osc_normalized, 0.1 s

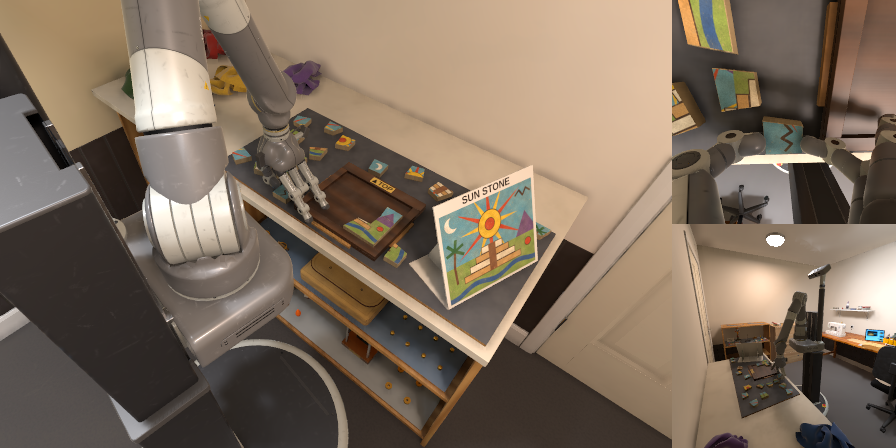R 366 247 827, 1 -5 -100, 11 -99 5, 39, tips 0 -33 158, 30 116 164, 0 29 160, -30 119 162. Base. Camera -64 -411 1570, 46 49 -74, 75 -66 3

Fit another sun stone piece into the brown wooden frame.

[0.000, 0.000, 0.025, 0.000, 0.000, 0.000, 0.70, 0.000, 0.000, 0.000, 0.000, 0.000, 0.000, 0.000, 0.000, 0.000, 0.000, -0.015, 0.012, 0.000, 0.000, 0.000]
